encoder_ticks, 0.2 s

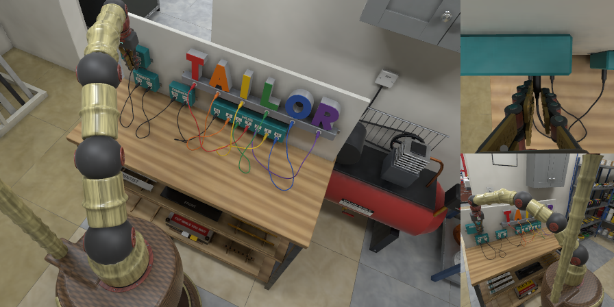R joints -32 42 15 48 -5 66 31, 729 415 204, 15 1 -99, 4 -100 0, 11. Torso joints 211. Base. Camera -144 -344 1164, 55 17 -82, 41 -91 9
1684,2525,2223,2598,1996,2802,2402,11,211,0,0,2048

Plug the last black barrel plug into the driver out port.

1686,2534,2218,2587,1991,2797,2400,0,211,0,0,2048
